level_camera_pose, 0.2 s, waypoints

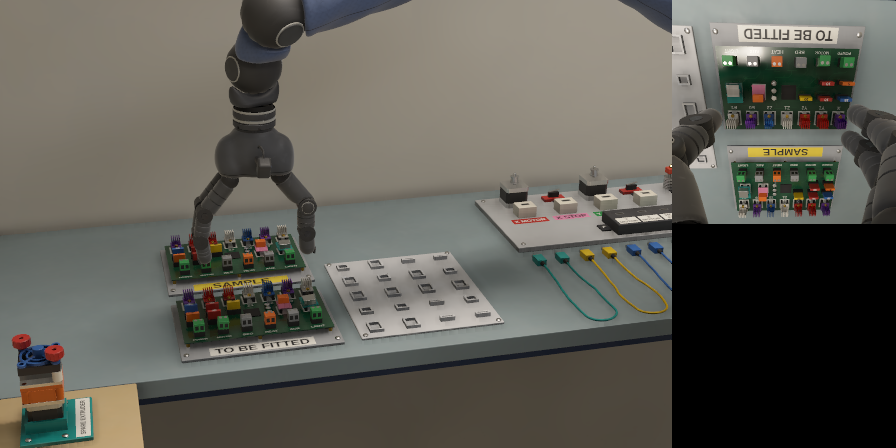R -122 657 1488, -3 100 -2, -98 -3 -18, 129, tips 0 -77 177, 15 75 179, -15 75 178. Base. Camera 774, 0 39 92, 100 1 0
R469664622497600498402497482129t500500500i500500500m500500500 B500500500

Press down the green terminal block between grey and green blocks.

R467665622500600500402500478130t500499500
